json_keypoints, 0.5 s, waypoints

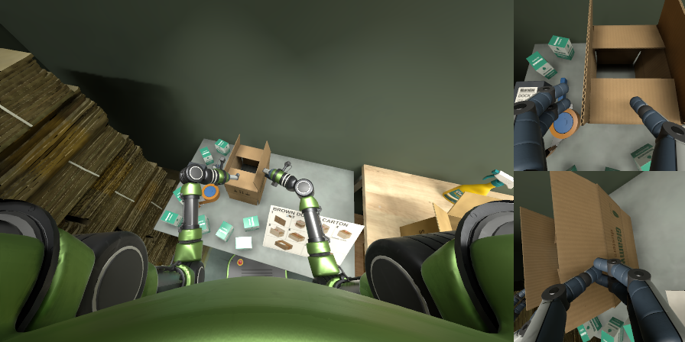R 519 -54 286, 55 36 -75, -27 -78 -57, 0, tips 0 -5 144, 12 1 146, -12 0 144. L 525 146 297, 62 -15 -77, -33 -94 -8, 83, tips 0 52 146, 12 -50 147, -12 -48 147. Base. Head 0 60. Camera 99 0 1041, 50 0 -87, 0 -100 0
{"right": {"points": [452.2, -97.2, 376.1, 521.4, -46.6, 291.6, 516.0, -62.2, 280.2], "thumb": [0.0, -5.0, 144.3], "index": [11.5, 1.2, 145.6], "middle": [-11.5, -0.2, 144.5]}, "left": {"points": [449.8, 163.8, 389.0, 507.7, 97.4, 292.7, 541.5, 194.2, 301.2], "thumb": [0.0, 51.5, 145.7], "index": [11.5, -49.6, 147.0], "middle": [-11.5, -47.5, 146.9]}, "base": [0.0, 0.0, 0.000], "head": [0.002, 1.046]}

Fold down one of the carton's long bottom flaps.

{"right": {"points": [452.2, -97.5, 376.4, 521.6, -47.0, 292.0, 516.1, -62.5, 280.6], "thumb": [0.0, -5.8, 144.1], "index": [11.5, 2.0, 145.4], "middle": [-11.5, 2.6, 145.2]}, "left": {"points": [449.8, 164.0, 410.5, 507.5, 96.8, 314.1, 541.9, 195.3, 322.8], "thumb": [0.0, 51.8, 145.6], "index": [11.5, -49.6, 146.7], "middle": [-11.5, -50.3, 146.5]}, "base": [-0.2, 0.0, 0.000]}
